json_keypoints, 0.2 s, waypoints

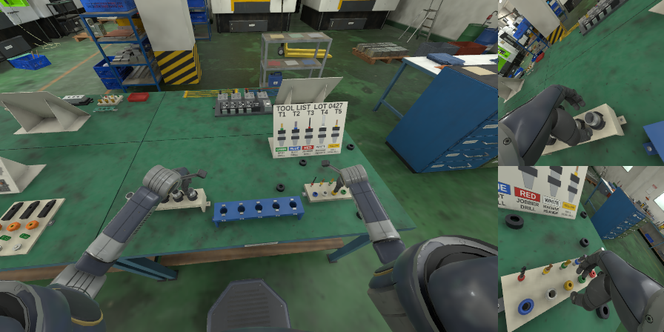R 494 -460 87, 0 0 -100, 65 -76 -1, 37, tips 15 21 124, 24 73 125, 6 73 125, -10 40 66, -22 39 60. L 502 208 166, 0 0 -100, -98 -17 0, 45, tips 15 -17 124, 24 -77 126, 6 -77 125, -10 -40 66, -21 -39 60. Base. Camera 111 -8 741, 64 -6 -77, -9 -100 0
{"right": {"points": [494.0, -460.5, 206.7, 475.0, -438.2, 86.9, 512.4, -481.7, 86.6], "thumb": [15.1, 20.7, 124.3], "index": [23.6, 73.1, 125.2], "middle": [6.4, 73.0, 124.9], "ring": [-9.8, 40.1, 66.1], "little": [-21.5, 39.1, 59.9]}, "left": {"points": [502.1, 207.8, 286.2, 469.9, 202.4, 166.2, 534.4, 213.7, 166.2], "thumb": [14.9, -16.6, 124.3], "index": [23.6, -76.9, 125.6], "middle": [6.0, -77.3, 125.3], "ring": [-9.7, -40.0, 66.0], "little": [-21.5, -39.1, 59.9]}, "base": [0.0, 0.0, 0.000]}

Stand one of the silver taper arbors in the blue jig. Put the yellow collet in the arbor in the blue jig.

{"right": {"points": [492.8, -461.4, 203.7, 474.0, -439.3, 83.8, 511.4, -483.2, 83.7], "thumb": [15.3, 20.2, 123.8], "index": [23.8, 72.1, 125.5], "middle": [6.4, 72.1, 125.4], "ring": [-9.9, 39.6, 66.0], "little": [-21.0, 39.1, 59.3]}, "left": {"points": [501.2, 207.8, 286.8, 469.4, 202.4, 166.7, 534.0, 213.8, 167.0], "thumb": [15.3, -15.8, 124.6], "index": [23.8, -77.4, 125.7], "middle": [6.0, -77.3, 125.4], "ring": [-9.7, -40.1, 65.4], "little": [-21.2, -38.7, 60.2]}}
